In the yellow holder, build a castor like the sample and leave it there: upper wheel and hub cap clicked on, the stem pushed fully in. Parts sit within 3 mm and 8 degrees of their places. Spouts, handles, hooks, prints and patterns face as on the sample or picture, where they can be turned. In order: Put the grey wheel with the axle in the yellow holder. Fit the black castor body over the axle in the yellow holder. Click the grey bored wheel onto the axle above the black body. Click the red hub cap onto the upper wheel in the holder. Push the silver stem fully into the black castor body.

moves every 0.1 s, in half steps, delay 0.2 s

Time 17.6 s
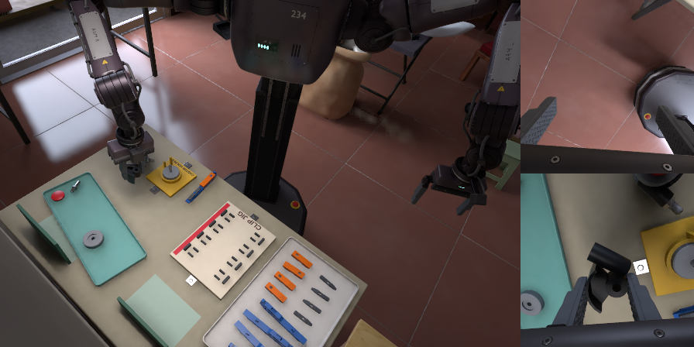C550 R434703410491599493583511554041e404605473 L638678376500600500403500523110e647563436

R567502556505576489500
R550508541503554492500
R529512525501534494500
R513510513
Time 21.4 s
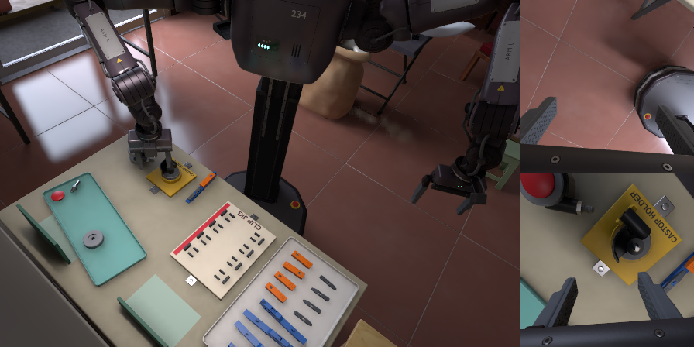C550 R444702414500600500597500525067e404607469 L638678376500600500403500523110e647563436

R435498412499416502500e521488440
R436498410497416501500e527488434
R435502412499416502500e536490428
R441510421499420502500
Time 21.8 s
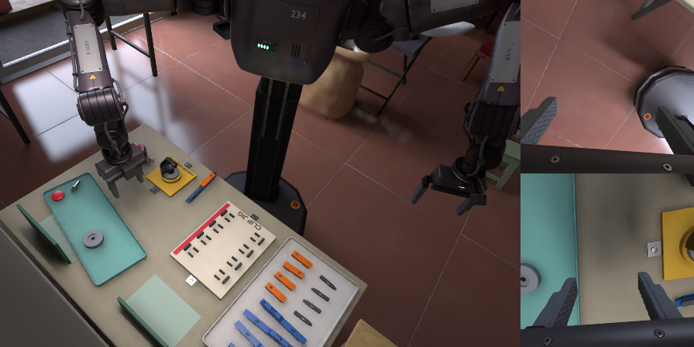C550 R429703393500600500562500579067e408605457 L638678376500600500403500523110e647563436

R449522430500432500500
R456536442498456499500
R463546453497480501500
R472544469
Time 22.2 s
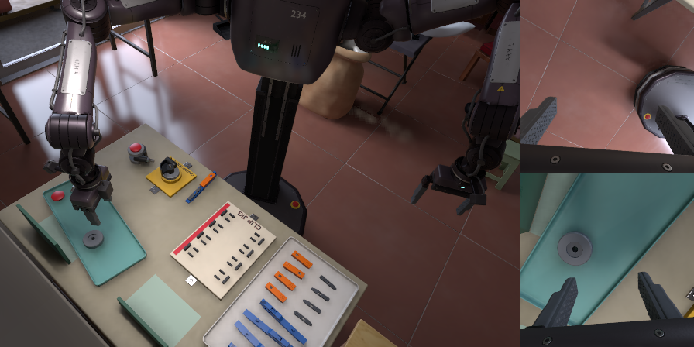C550 R417705374500600501507499600067e417605442 L638678376500600500403500523110e647563436

R484534480499496502500
R491518492
hold
R500500504
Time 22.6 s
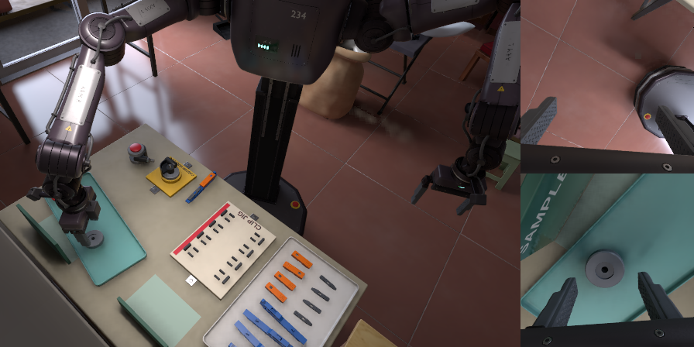C550 R411714366500600500497500600067e426612432 L638678376500600500403500523110e647563436

hold
hold
hold
R500500504
